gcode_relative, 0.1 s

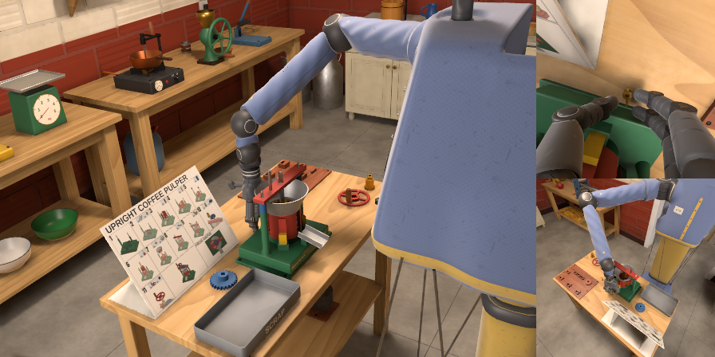R 714 -230 39, -5 3 -100, 21 -98 -4, 23, tips 0 -24 176, 15 22 178, -15 22 178. Base. Camera -177 1094 1057, 47 -75 -47, -86 -50 -6

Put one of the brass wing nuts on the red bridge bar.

G91 G1 X0.1 Y-0.1 Z-3.8 A0.0 B0.0 C0.0 S23.1
